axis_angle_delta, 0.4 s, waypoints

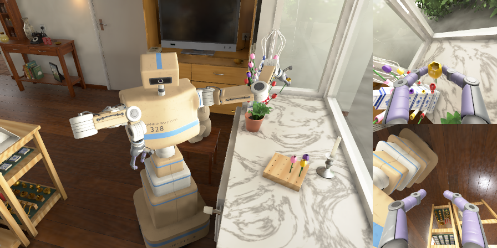R 245 -207 236, -15 -5 -99, 62 -78 -5, 36, tips 0 -27 146, 0 26 147. L 15 898 384, -17 82 -54, 87 -13 -47, 25, tips 0 21 146, 0 -20 146. Base. Camera 1205 -324 1110, -77 30 -56, 38 92 -2

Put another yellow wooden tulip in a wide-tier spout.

right position: 0.0 0.0 0.0; rotation: -0.93 -0.37 -0.04 0.1; gripper: 3.6; thumb: 0.0 -0.1 0.0; index: 0.0 0.0 0.0
left position: -10.8 1.5 -4.8; rotation: -0.24 0.04 0.97 10.5; gripper: 1.0; thumb: 0.0 -1.0 -0.3; index: 0.0 1.5 -0.5
base: 0.0 0.0 0.0
